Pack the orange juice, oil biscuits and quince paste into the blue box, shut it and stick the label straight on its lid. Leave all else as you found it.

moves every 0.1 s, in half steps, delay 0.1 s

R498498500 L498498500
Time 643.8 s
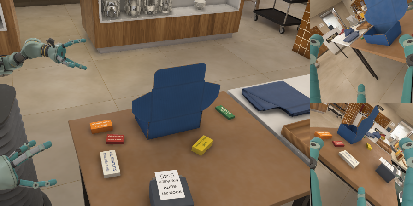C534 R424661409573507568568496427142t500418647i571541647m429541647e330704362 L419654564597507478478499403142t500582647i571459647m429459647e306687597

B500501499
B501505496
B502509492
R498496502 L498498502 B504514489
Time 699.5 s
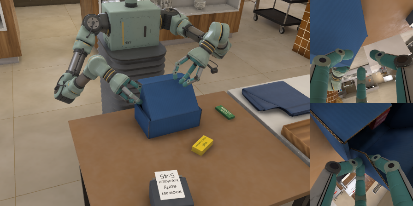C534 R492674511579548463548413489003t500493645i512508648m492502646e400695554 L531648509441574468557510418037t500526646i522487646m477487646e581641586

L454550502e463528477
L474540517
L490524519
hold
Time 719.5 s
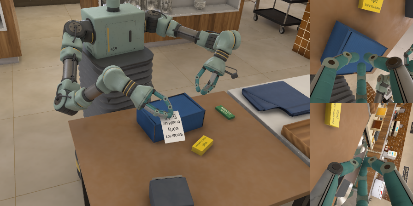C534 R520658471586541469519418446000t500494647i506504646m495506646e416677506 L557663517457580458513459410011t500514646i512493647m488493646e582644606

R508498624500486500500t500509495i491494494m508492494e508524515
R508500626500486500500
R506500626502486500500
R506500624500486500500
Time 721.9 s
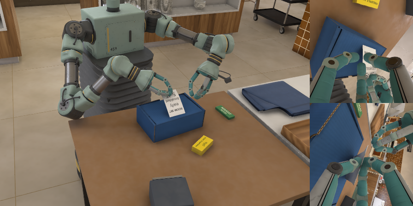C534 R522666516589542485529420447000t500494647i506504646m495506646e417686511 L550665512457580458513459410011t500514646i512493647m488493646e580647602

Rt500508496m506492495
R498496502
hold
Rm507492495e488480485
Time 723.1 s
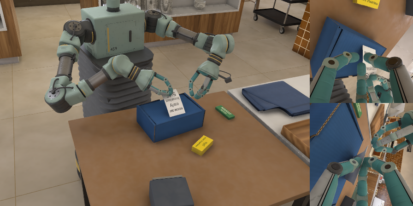C534 R522666516589542484529420447000t500493647i506504646m494506646e409668501 L550665512457580458513459410011t500514646i512493647m488493646e580647602

R498498502
hold
hold
R495510507502500502500 L479506491
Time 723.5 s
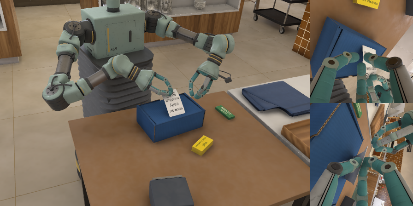C534 R522666516589542485529420447000t500493647i506504646m494506646e409665500 L550665512457580458513459410011t500514646i512493647m488493646e580647602

R493520511506500503500 L459514479
R492524513509500505500 L439522468
R493522511511500505500 L435524464
R495518509511500507500 L431524465
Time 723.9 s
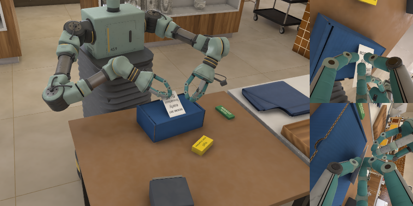C534 R521669517588545486530423445000t500493647i506504646m494506646e408667500 L544668509457580458513459410011t500514646i512493647m488493646e578648599

R497516506511500507500 L435524466
R497514506511500507500 L438522474
R497512506511500507500 L447522479
Ri490493494m508492495 L458522485
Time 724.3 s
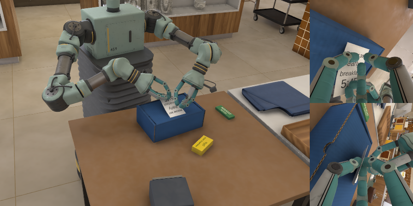C534 R520673518587549490533428439000t500493647i506504646m494506646e408667500 L532673502457580458513459410011t500514646i512493647m488493646e572652591

L471524492
L483526496
L492524501
L498516502
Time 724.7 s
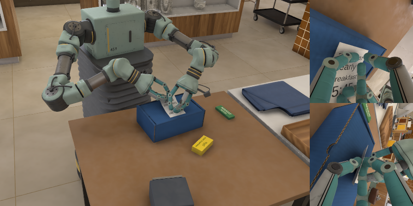C534 R520673518586550490534429438000t500493647i506504646m495506646e408666500 L529677501457580458513459410011t500514646i512493647m488493646e570654590

hold
Ri491494495 Li503498501
hold
Li505497502
Li505496502
Ri491494494 Li506496503
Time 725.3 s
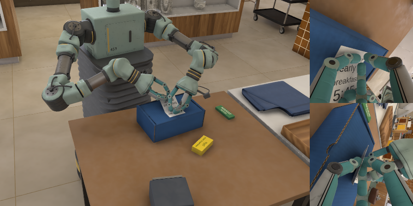C534 R520673519586550490534429438000t500493647i506504646m494506646e408666500 L529678501457580458513459410009t500514646i509495645m488493646e570655590

Li507495503
R500500500
Li508495504
Li508494504
Li508494504
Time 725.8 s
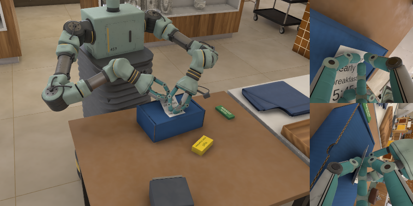C534 R520673519586550490534429438000t500493647i506504646m494506646e408666500 L528678501457580458513459410010t500514646i510495645m488493646e570655590

Li509494504
hold
Rt500510495i489493493m510492493 Li509493504
Rt500505498i494496497m505496497 Li510493505
Rt500499500i499500500m500500501
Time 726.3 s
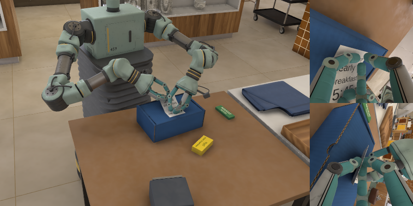C534 R520673519586550490534429438000t500493647i506504646m495506646e408666500 L528678501457580458513459410010t500514646i510495645m488493646e570655590

Rt500498500i501501500m499501500 Li511492505
Rt500497500i502502500m498501500
Rt500497499i504502499m497502499 Li511492505
Rt500492499i507504500m493503499
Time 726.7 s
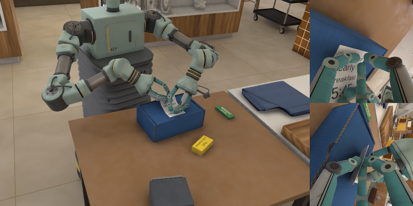C534 R520674518586550490534429438003t500491648i507505646m493507647e408666500 L528678501457580458513459410010t500514646i510494646m488493646e570655590

Rt500486499i510505500m490504500 Li512492505
Rt500487499
Rt500490498 Li513491505
hold
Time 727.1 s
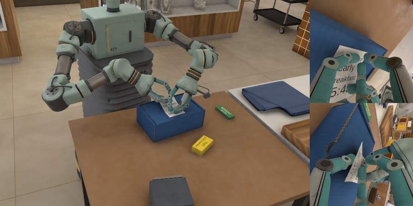C534 R520674518586550490534429438023t500478647i516509646m485510646e408667500 L528678501457580458513459410010t500514646i510493646m488493646e570655590

Rt500498499m499500500 Li514492506
Li515493506
Rt500502500
Rt500503500 Li516493505
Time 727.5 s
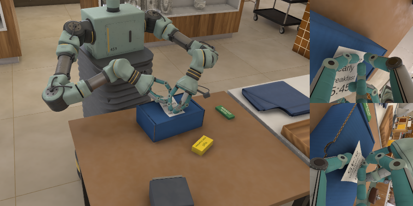C534 R520674518586550490534429438029t500474645i518511646m482511647e408667500 L528678501457580458513459410011t500514646i510492646m488493646e570655590

R493496511t500503501 Li516494505
R484496520t500503501
R475494525 Li517494505
R463492529t500502500 Li517494506
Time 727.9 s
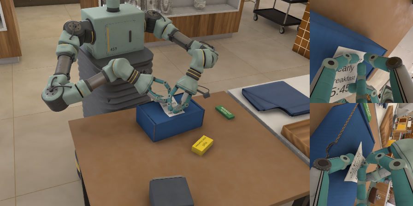C534 R519674520586550490534429438026t500478647i518511646m482511647e407667500 L528678501457580458513459410011t500514646i509491646m488493646e570655590

R456486522 Li518495506
R449482511 Li519495506
R456482502 Li519496506
R471488498 Li518494505
